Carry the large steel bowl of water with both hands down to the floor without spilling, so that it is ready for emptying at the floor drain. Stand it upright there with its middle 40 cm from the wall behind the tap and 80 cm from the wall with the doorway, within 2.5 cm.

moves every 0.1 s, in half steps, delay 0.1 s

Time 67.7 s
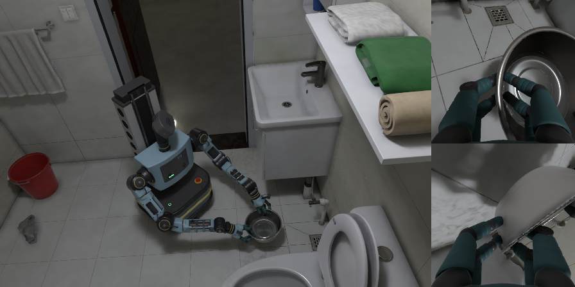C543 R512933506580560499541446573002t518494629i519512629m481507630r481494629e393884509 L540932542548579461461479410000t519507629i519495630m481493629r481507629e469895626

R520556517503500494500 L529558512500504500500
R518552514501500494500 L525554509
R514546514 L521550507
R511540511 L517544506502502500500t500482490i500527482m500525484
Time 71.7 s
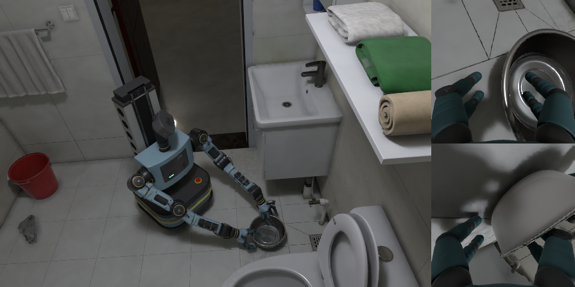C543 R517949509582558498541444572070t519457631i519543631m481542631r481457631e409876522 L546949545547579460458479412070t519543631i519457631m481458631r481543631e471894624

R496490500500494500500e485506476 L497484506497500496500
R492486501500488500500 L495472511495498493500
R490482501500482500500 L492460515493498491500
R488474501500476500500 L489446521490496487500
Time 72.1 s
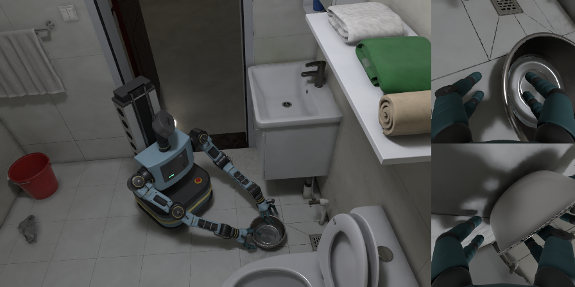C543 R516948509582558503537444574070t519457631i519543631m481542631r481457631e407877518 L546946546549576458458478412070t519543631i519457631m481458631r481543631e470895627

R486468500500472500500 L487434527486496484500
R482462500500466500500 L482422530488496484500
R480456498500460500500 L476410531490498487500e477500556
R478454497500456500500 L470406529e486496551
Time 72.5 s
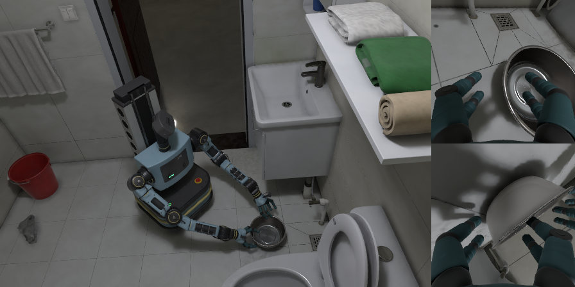C543 R514943509579558516525444579070t519457631i519543631m481542631r481457631e402877510 L543934550556569454458476413070t519543631i519457631m481458631r481543631e465896636

R478452495502454498500 L467408524e493494541
R473448493502456498500 L468422518e497494528
R465440488502462498500 L472438513
R456438479500474498500 L481458508
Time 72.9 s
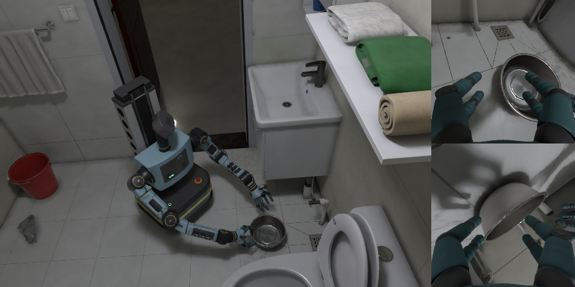C543 R511936509574558533507444583070t519457631i519543631m481542631r481457631e401876507 L539922554557567453458475413070t519543631i519457631m481458631r481543631e464896641

R446440467
R446452461500494500500
R452466462 L498496500
R467482472
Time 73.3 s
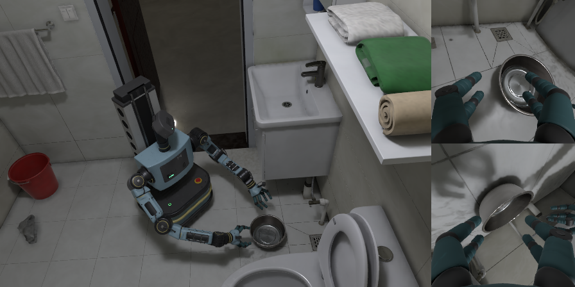C543 R502927503571558539500444583070t519457631i519543631m481542631r481457631e390875495 L537918554557568453457476413070t519543631i519457631m481458631r481543631e464895642

hold
R491496495
hold
hold
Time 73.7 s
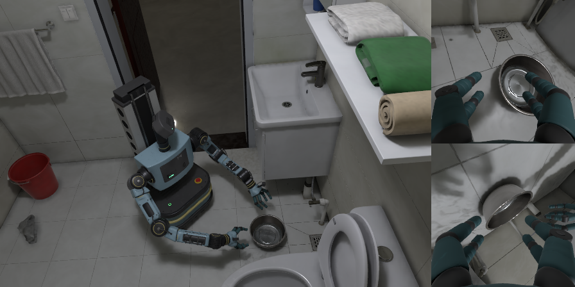C543 R499926501571558540499444583070t519457631i519543631m481542631r481457631e387876493 L537918554557568453457476413070t519543631i519457631m481458631r481543631e463895642

hold
hold
hold
R502500500
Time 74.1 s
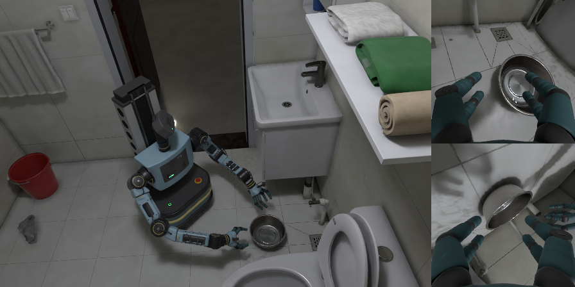C543 R499926501571558540499444583070t519457631i519543631m481542631r481457631e387876493 L537918554557568453457476413070t519543631i519457631m481458631r481543631e463895642

hold
hold
hold
hold
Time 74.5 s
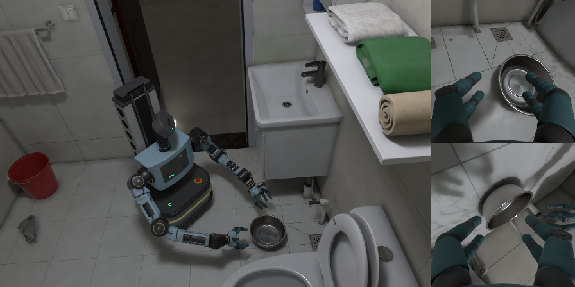C543 R500926501571558540499444583070t519457631i519543631m481542631r481457631e388876494 L537918554557568453457476413070t519543631i519457631m481458631r481543631e463895642

hold
hold
hold
hold
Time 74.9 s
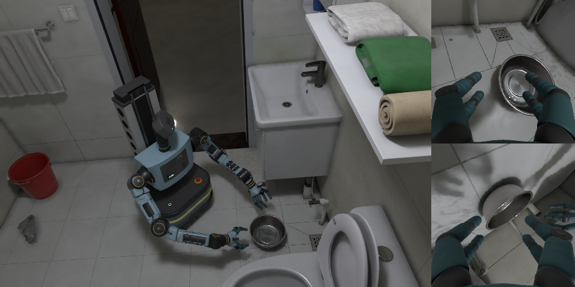C543 R500926501571558540499444583070t519457631i519543631m481542631r481457631e388876494 L537918554557568453457476413070t519543631i519457631m481458631r481543631e463895642

hold
hold
hold
hold
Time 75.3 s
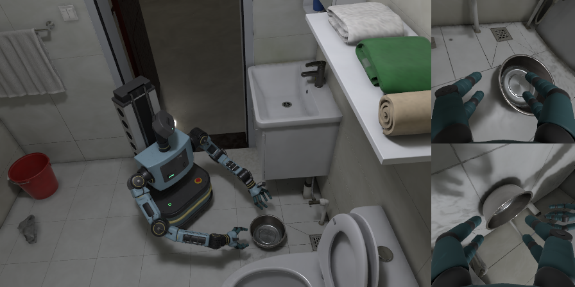C543 R500926501571558540499444583070t519457631i519543631m481542631r481457631e388876494 L537918554557568453457476413070t519543631i519457631m481458631r481543631e463895642

hold
hold
hold
hold
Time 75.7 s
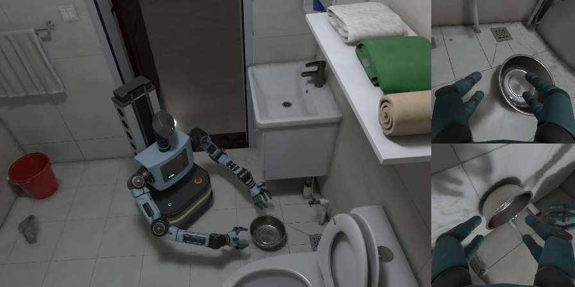C543 R500926501571558540499444583070t519457631i519543631m481542631r481457631e388876494 L537918554557568453457476413070t519543631i519457631m481458631r481543631e463895642

hold
hold
hold
hold
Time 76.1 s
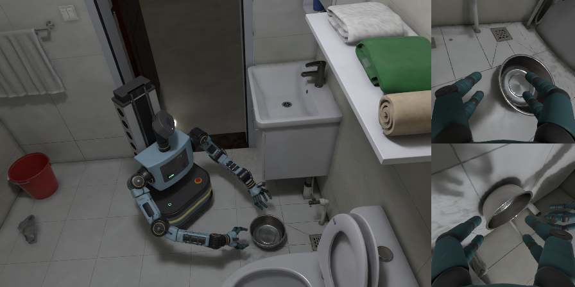C543 R500926501571558540499444583070t519457631i519543631m481542631r481457631e388876494 L537918554557568453457476413070t519543631i519457631m481458631r481543631e463895642

done
